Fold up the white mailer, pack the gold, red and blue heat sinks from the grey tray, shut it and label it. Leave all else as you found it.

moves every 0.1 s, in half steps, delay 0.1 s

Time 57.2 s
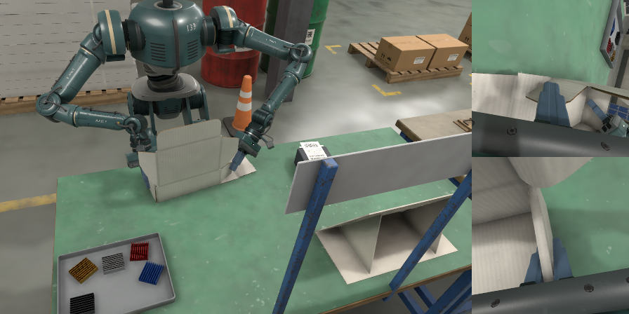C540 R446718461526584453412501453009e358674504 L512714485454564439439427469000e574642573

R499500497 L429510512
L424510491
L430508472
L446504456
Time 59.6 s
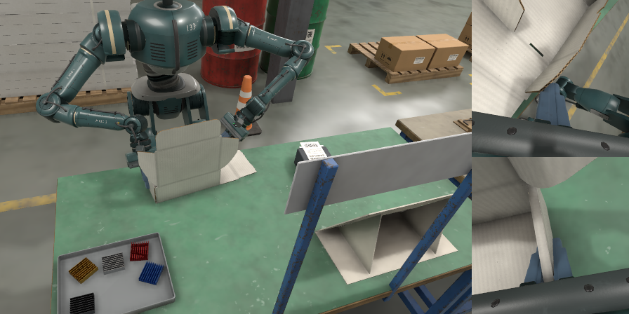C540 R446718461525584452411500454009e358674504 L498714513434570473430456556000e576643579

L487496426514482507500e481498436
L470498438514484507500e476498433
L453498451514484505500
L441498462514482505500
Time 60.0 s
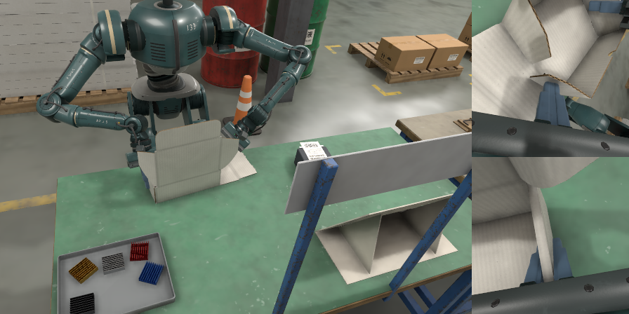C540 R446718461525584452411500455009e359674504 L495713499434570474427447544000e572643569

L438500482513482506500
L438502499513484506500
L441502515514484507500e476472457
L451494525514484507500
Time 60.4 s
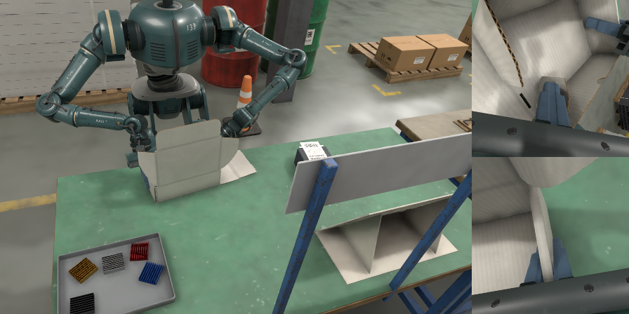C540 R446718461525584452411500453009e358674504 L481713495435571473424440526000e565639554

L500466524516482508500
L554436520519482508500
L587428521519482508500
L596436527519482508500
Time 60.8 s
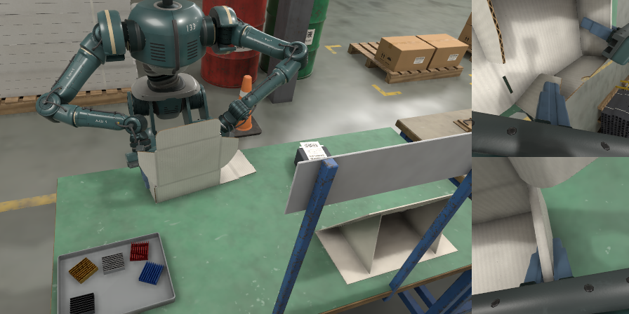C540 R446718461525584452412500453009e358674504 L482706500434571473425434510000e568633559

L600450532519482508500e538486596
Re499498502 L604460535519482508500e528488597
L606476540519482508500e520498596
L605490545519482508500e511502590
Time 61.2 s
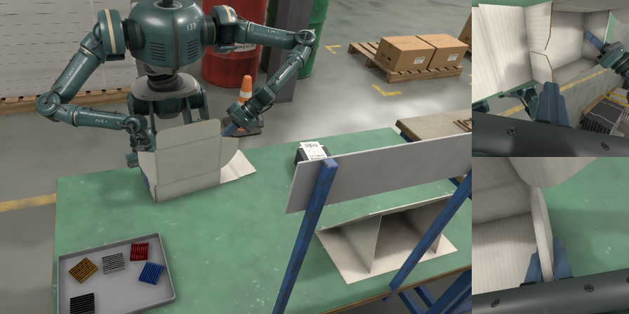C540 R446718461526584452412500453009e358673504 L504694506434571474429430490000e577630581

L604508549519482508500e508506581
L595522548517484507500
L559518531511490505500
hold
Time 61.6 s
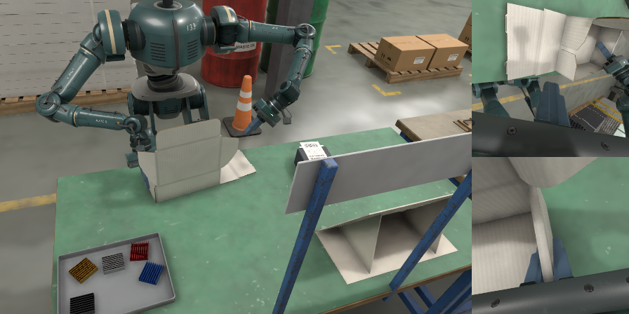C540 R446718461526584452412500453009e358674504 L526695516434571474436429471000e579631599

L502502501
hold
hold
hold
R498500499504500491500 L520550489487486494500
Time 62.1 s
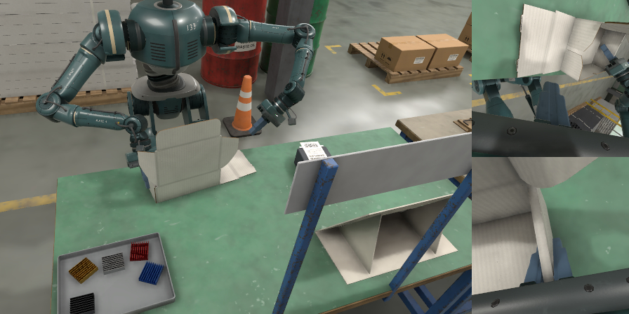C540 R446718461525584452412500453009e358674504 L529696517434570475437429468000e579632600

R497498498509500480500 L533598479476474489500
R497496498510500475500 L528608473479476488500
R498494496509500480500 L514598466487484491500e499530463
R498496496505500489500 L492566466493492495500e498520453
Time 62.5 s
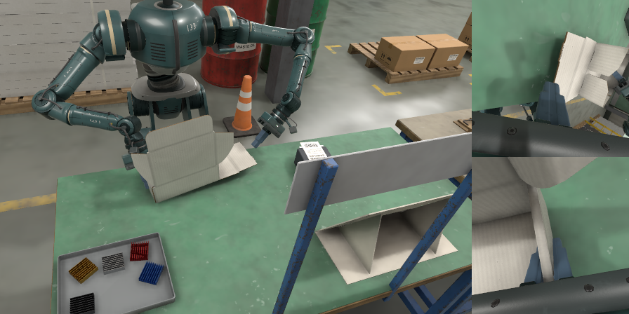C540 R445718461535583457412513454009e354672506 L533712513443570458437429468000e579636600

L473528469497496498500
R500498500499500502500 L462490474
R502500501497500505500 L459462479
R503502502495500511500 L459436482501500496500
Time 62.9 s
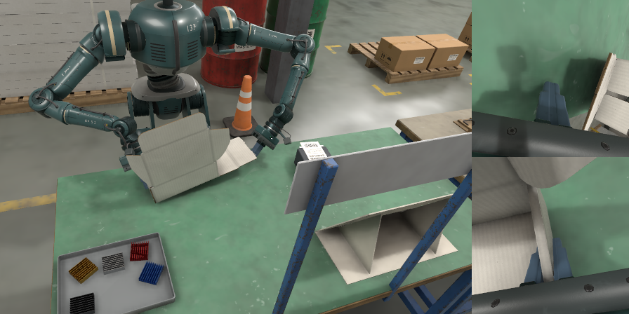C540 R445718460539582459413518454009e352672506 L528720506446570453437429468000e578639591

R503502502492500516500 L454420483503500492500
R503502502490500518500e526504486 L443426478506498487500e493440457
R503504502490500518500 L436446473510498482500e486460439
R502502501495500511500 L432464468512498479500e480468423
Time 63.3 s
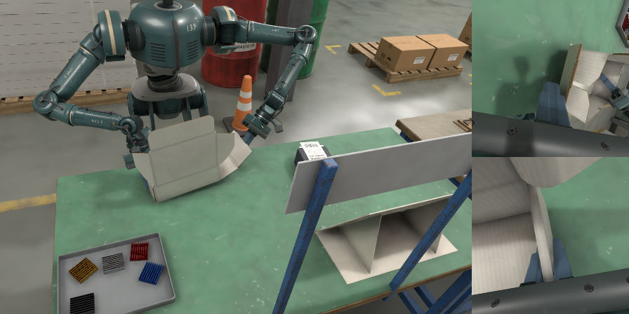C540 R445718461530584454412506453009e356673504 L518704502450574455433434467000e578627584

L432476465512500479514
L435488468510502482500
L446500473508504484525
L463504480505502489500
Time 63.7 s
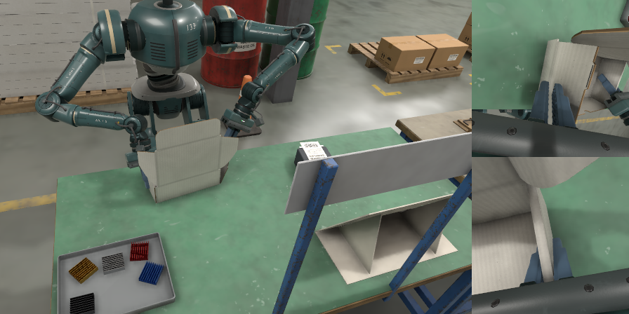C540 R446718461525584452412500453009e358673503 L503699496463584461423449462012e571621566

L476502486503498495521
L480506491502496497500
L478510490501498496519
L478518490500496493500e476498467
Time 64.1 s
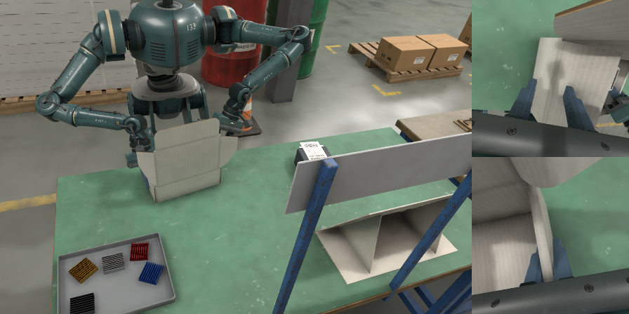C540 R445718461526584453412501453009e358673504 L497700492469588464420455460041e566619557

L479522488497494491513
L482526490494496484500
L486530493493498478500
L487534494496498473500
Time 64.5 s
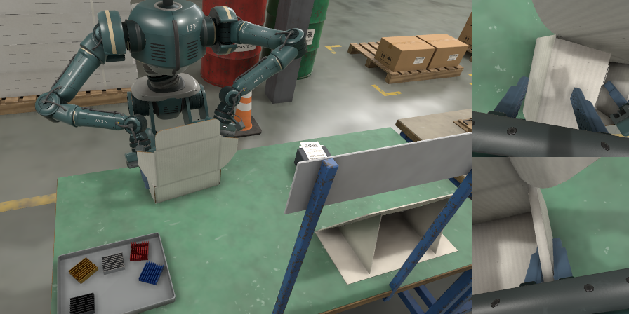C540 R445718461525584452412500453009e358673503 L493704490478589461418461458062e560620549

L491534496501496474500
L496534499504496473500
L502538501504498473488
L506538502505500475500e453506463
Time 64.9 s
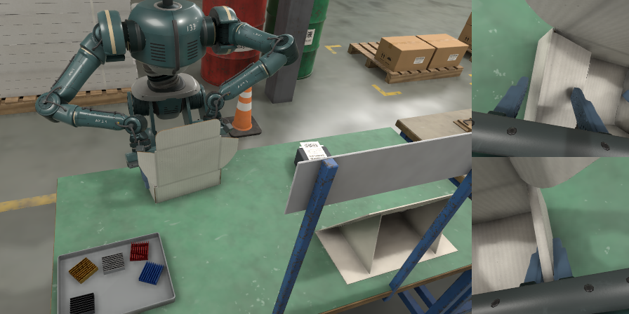C540 R445718461525584453412500453009e358673503 L491711489496592460412478457062e551622539

L508536503510498478481
L501532503514498483500
L494530505518498488487
L498522506520498499500
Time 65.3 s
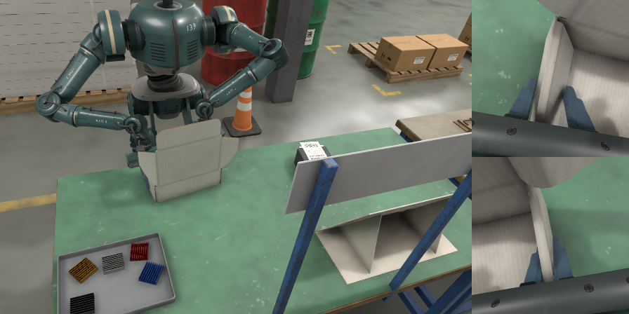C540 R446718461525584453412501453009e358673503 L491719490512593466411495456040e542624533

L503514507519500508482
L508506506513502506500
R504498498 L512502508506502502490
L512498508503502499490
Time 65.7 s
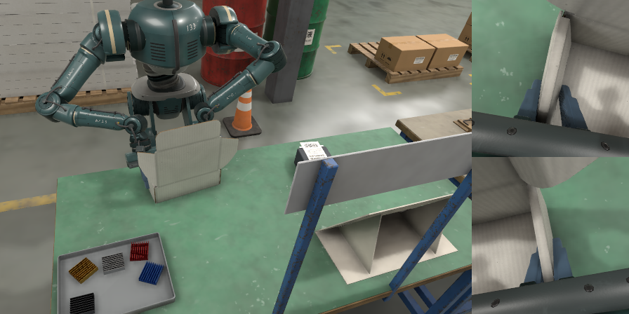C540 R445719461525585453412500453009e358673503 L492721491511597477411499454026e541625532

L510496507501502498490
L507496505501502498490
R497500498497502501500 L503498502501502498491
L502498501501502498492
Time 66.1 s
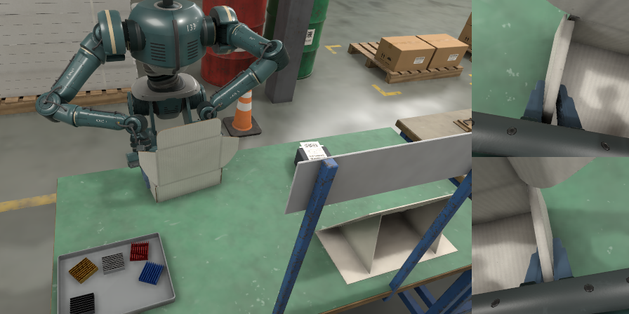C540 R446718461526584453412501453009e358673503 L494720492510597478411499454016e543625534

L499498502501502498493
L499500502501500498494
R499502497 L497500501501500498495
L498500499501502498495
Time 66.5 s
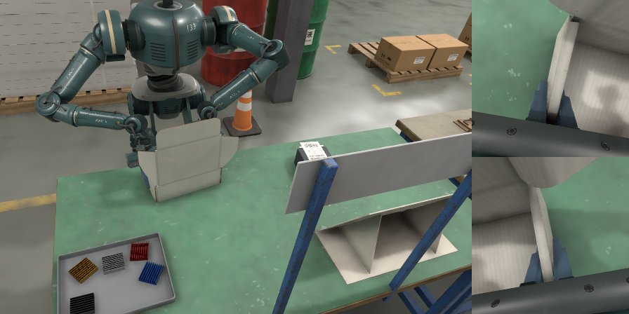C540 R446718461526584452412500453009e358673504 L494720492511597478411499454010e543625534

L498500499500502500495
L497500501498502499507
L499498497486502493500
L501498496473502486500e482490490
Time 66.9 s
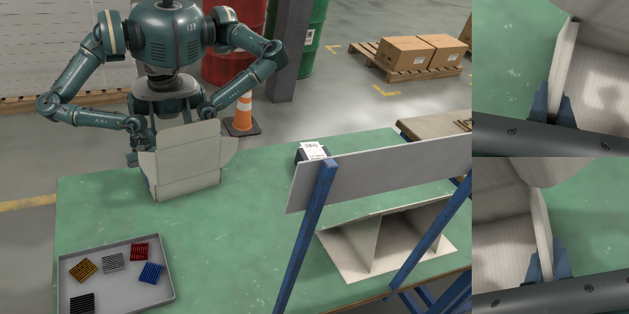C540 R446718461526584452412500453009e358673503 L494720492511597478411500454009e543625533

L502498494468502483500
L501500496468502483500e487520491
L499508497475500488500
L497518501483502493500e499540497
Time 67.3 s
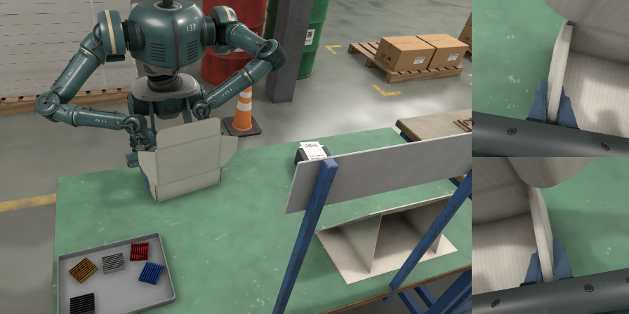C540 R446718461526584452412500452009e358673503 L495720490522588459411501454010e540625531

L496524502491502496500
L497526505
L497530505
L497532505
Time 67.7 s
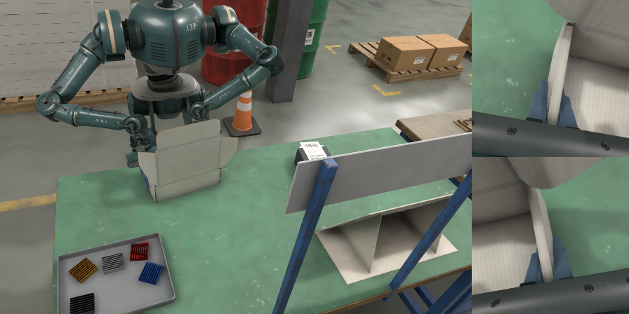C540 R445719462525585453412500453009e358673503 L495721490525585453412500453010e540629531

hold
hold
hold
L498514503494504498490
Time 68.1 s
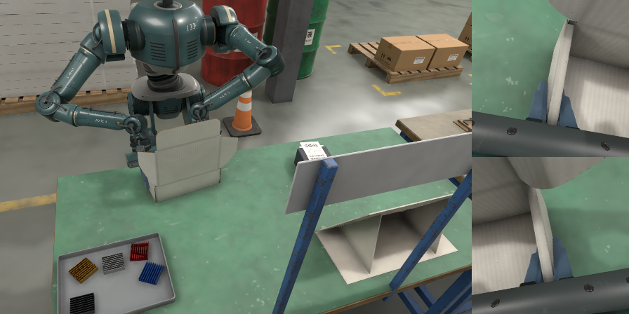C540 R445719462525585453412500453009e358673503 L495721490525585454412500453010e540630531

R503494495 L498498503
R503470495 L498470503e503476502
R501448496 L496448502e502458504
R499460497 L493460503e502470504
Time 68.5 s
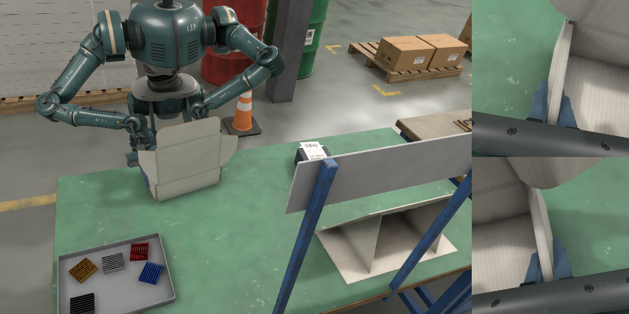C540 R446714461526583452412500452009e358671503 L495717490526584452412500453009e541625532

L496486502e507490505
hold
R499500497
B500500501
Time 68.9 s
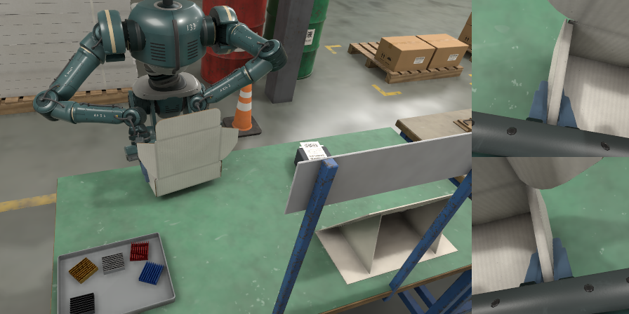C540 R446711461526584452412500452009e358671502 L495713490526584452412500453009e541624532

B504496509
B512488524
B520481541
B527475553
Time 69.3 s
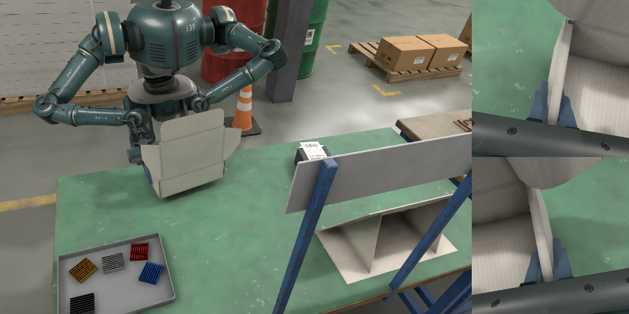C540 R450711458529583453415500448009e359671496 L498713489528584453414500449009e542624533

B530473559
B530473560
B527475554
B522479544
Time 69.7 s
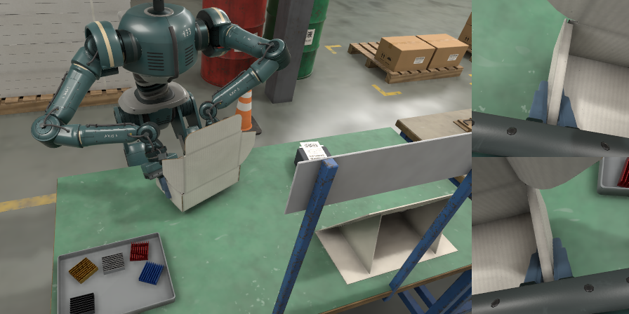C540 R468711444537584459425500433009e371671467 L510713483536584459425500434009e545624534

B514487529
B506495513
hold
hold
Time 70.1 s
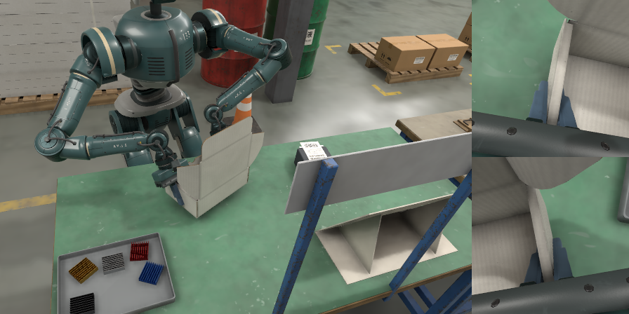C540 R476711439540584462431500428009e380671452 L515714482539584462430500429009e546624536

hold
L496500499
hold
hold
R499506502500512500500 L511504491500512500500
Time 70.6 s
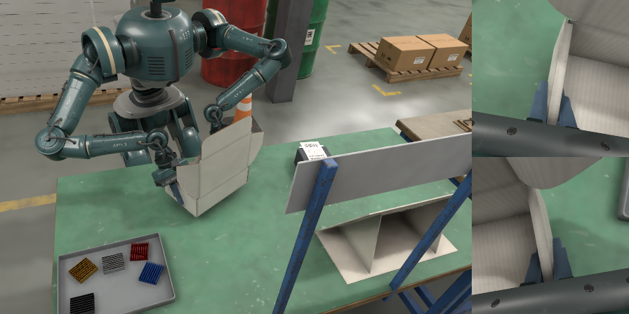C540 R476711440540583462430500428009e380671452 L515713482539584462430500429009e546624536

R497514505502522501500 L521512483500522500500
R497530505502524501500 L522528481498524499500
R495544504499520502500 L516542484498520499500e514542515
R494534501 L507530490499514497500e514540515
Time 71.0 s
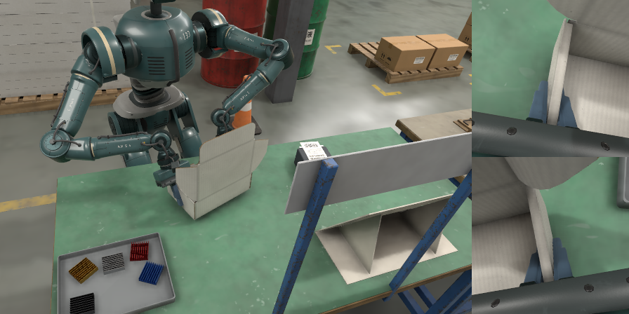C540 R476715441535584458422501437009e382674454 L519718478533584458421500438009e548625538

L502510497e509518508
R498502496500504500500 Le502504504
hold
L500502500498504499510
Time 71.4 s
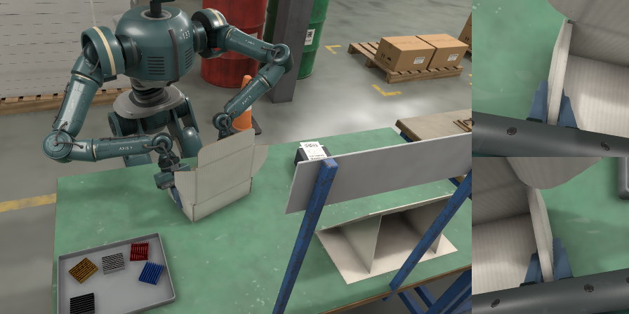C540 R475718441534584457420501439009e382676455 L519720478532584457420500441009e550630540

L500500500498504499505
L500498500498504499516
hold
hold
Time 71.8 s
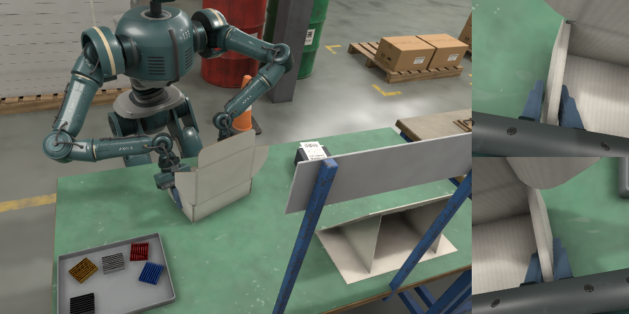C540 R475718441533584457420501440009e383676455 L519720478531584457419500442025e550630540

L500500500498500499500
R499502497 L499494502
L493462510
L489426517e511450520
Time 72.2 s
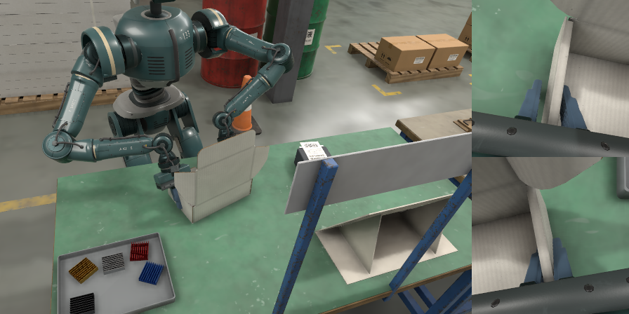C540 R475718441532584457420501440009e383676455 L518717479532584456419500442026e550628541

L491410520e510434524
L497414522499498504534e512436532
L517432528504486527500
L535456534509476547500
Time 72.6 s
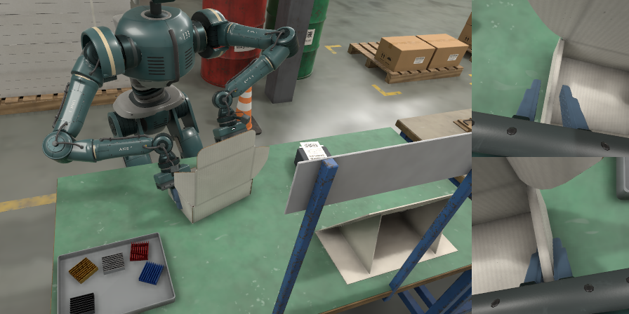C540 R475718441533584457420501440009e383676455 L518700483529585457420497440033e552617546

L549470531508472556500
L555474526507470561500
L559476516507470561500
L563480507508470559500
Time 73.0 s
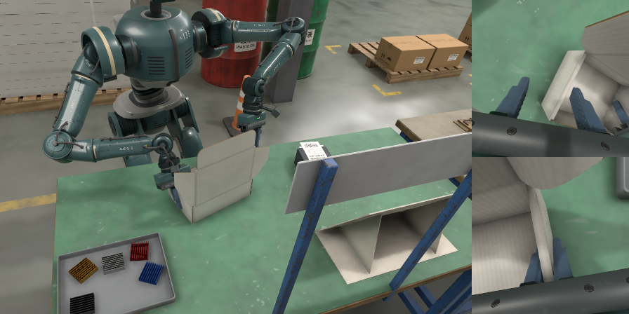C540 R475718441532584457420500440009e383676455 L529693489498594466442471423060e562616568

L564486495508470559500
L562490487508470559500
L557494476508470559500
L554496467508470559500
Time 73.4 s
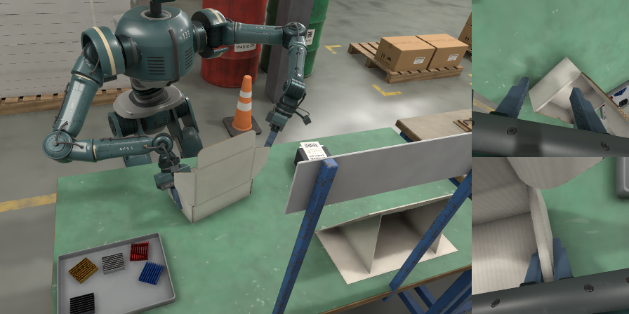C540 R475718441532584457420500440009e383676455 L543690487465588468478459411060e565624578

L548498458508470559500
L541500451507470558500
L534500443507470558500
L524502439507470558500e469574425
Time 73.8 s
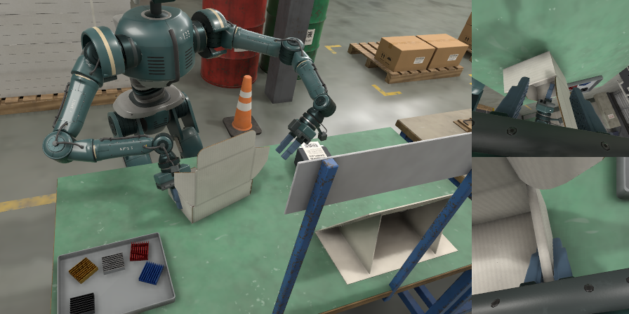C540 R475718441532584457420500440009e383676455 L553689477437568462517464408060e564635569

L508504438508470559500e458580423
L493508439508468559500e456572434
L471506444508468559500e462568464
L458504459509472554500e474568502
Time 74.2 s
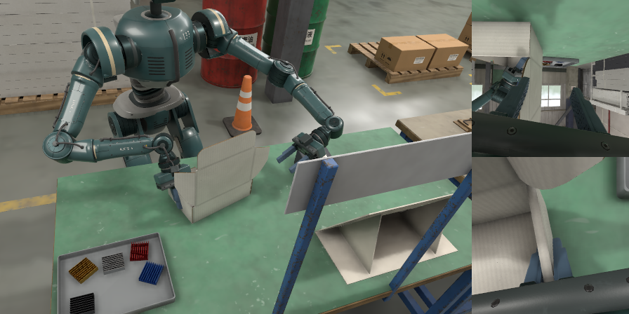C540 R475718441532584457420500440009e383676455 L553690463423538449550486414060e555651553

L455500496506482533500e500560553
L455494530e519542586
L454486543
L444482537498500499500
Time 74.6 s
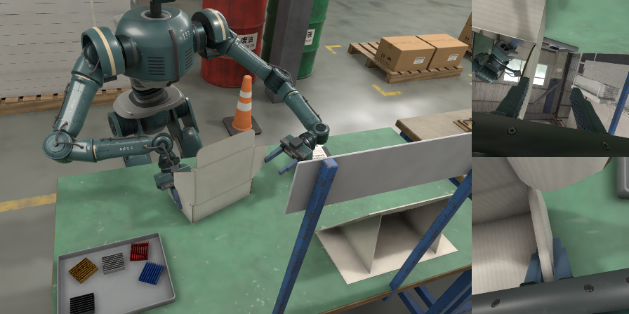C540 R475718441533584457420500440009e383676455 L543689465423524441560501420059e554663562

L434474523
L431464506
L432458490
L439458476
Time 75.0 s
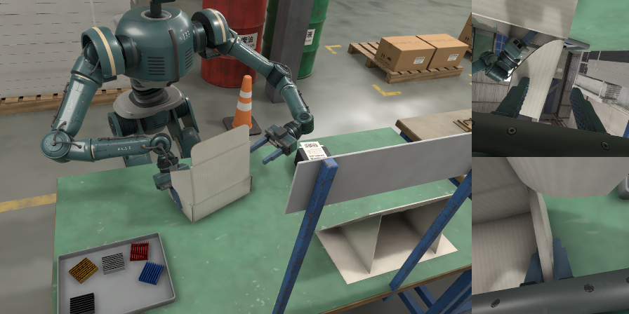C540 R475718441535584458421503439009e381676455 L529683468423525441561500420059e557664574

L449468468500500500485
L463486465
L478502468499500502468
L492510476
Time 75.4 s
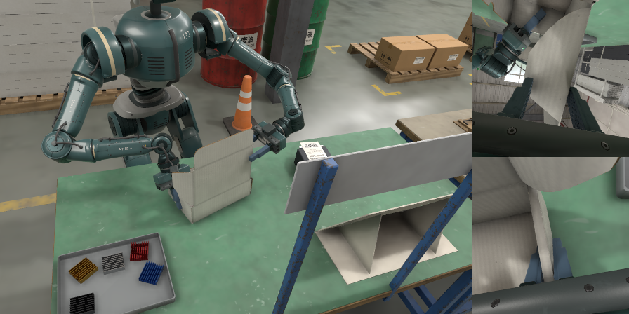C540 R475718441533584457420501441009e382676455 L519677462423525441560500420046e557663570

L500514483498500503470
L503516488493500507500
L506514492490500508476
L502510497495500504500
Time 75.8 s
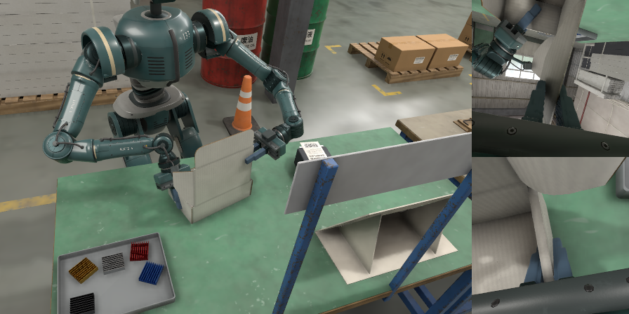C540 R475718441532585457420500441009e383676455 L519679458422519441560499420011e554666566

hold
hold
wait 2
R501496498495502497510
R501494498495502497517
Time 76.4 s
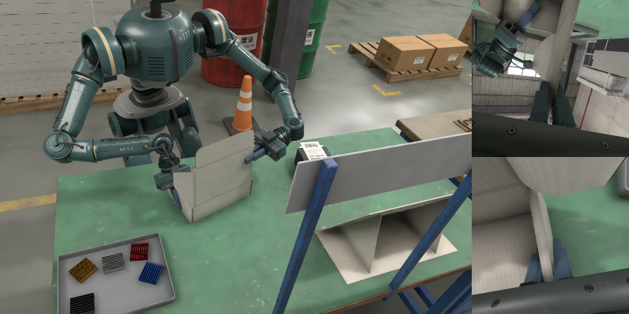C540 R475719441532585458420500440009e383676455 L520680458421517441559498420007e553667565

hold
R501500498
hold
R499494502500500500500
